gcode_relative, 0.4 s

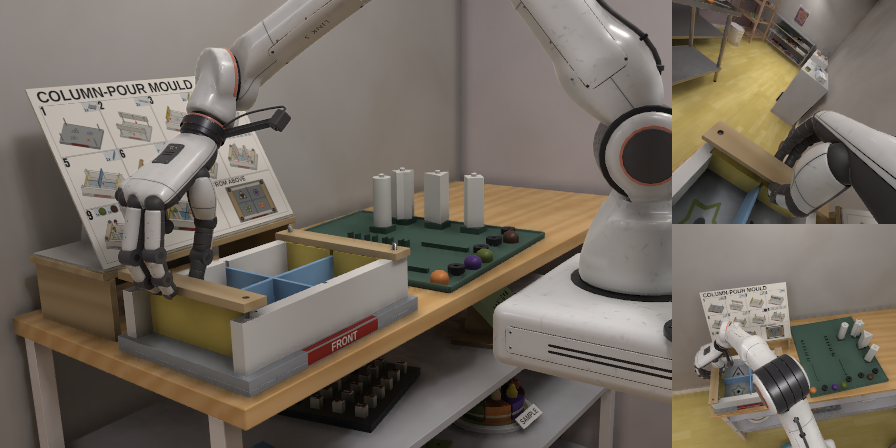R 555 366 126, -1 2 -100, 1 100 2, 34, tips 22 38 177, 34 94 178, 9 94 178, -14 61 79, -32 60 72. Base. Camera -218 1007 426, 60 -77 -23, -79 -61 -4

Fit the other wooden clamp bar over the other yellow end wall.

G91 G1 X1.2 Y-0.9 Z-4.2 A-0.5 B0.0 C0.0 S19.9
M100 (thumb) -1.3 -0.1 -0.9
